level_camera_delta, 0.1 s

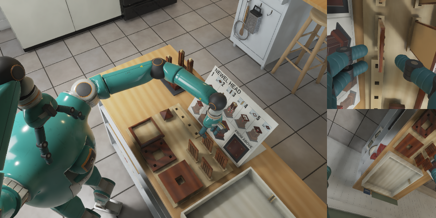R -279 628 375, 25 96 -9, 34 0 94, 126, tips 0 -75 146, 12 74 147, -12 74 147. L 207 1040 634, 0 100 -1, -85 -1 -52, 34, tips 0 26 145, 12 -25 147, -12 -25 147. Base. Camera 1194, 0 80 60, 100 0 0

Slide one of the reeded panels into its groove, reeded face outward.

R500500500 L500502500500500500498t500498500i500503500m500502500 B500500500
